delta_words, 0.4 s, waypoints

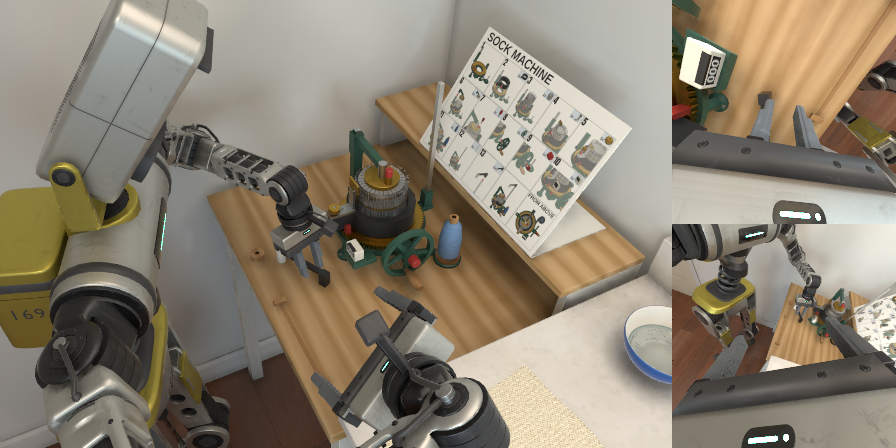R 20 592 426, -42 48 77, 60 -49 64, 110. L -54 976 886, 19 98 -10, -75 8 -65, 28. Base. Camera 1061, 0 69 72, 100 0 0

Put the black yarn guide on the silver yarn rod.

R right 0 L left 13 down 16 away 54 tipnear 6 ccw 13 tipleft 1 B500500500
